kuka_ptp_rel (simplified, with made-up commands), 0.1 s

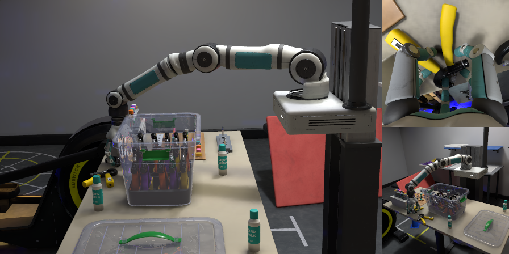R joints 17 80 40 0 61 -28, 754 -217 17, 0 0 -100, 98 17 0, 67, tips 0 -41 146, 40 -13 147, 25 34 147, -24 34 146, -39 -12 147. Torso joints 691. Base. Camera 449 1919 718, 1 -97 -26, -100 0 -3

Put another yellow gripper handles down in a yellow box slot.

GRIP(48.8)
SET_thumb({thumb_x 0.0, thumb_y 3.6, thumb_z 0.0})
SET_index({index_x -3.4, index_y 0.9, index_z 0.0})
SET_middle({middle_x 1.9, middle_y 2.8, middle_z 0.1})
SET_ring({ring_x 2.2, ring_y -2.9, ring_z 0.0})
SET_little({little_x 3.4, little_y 1.0, little_z 0.0})
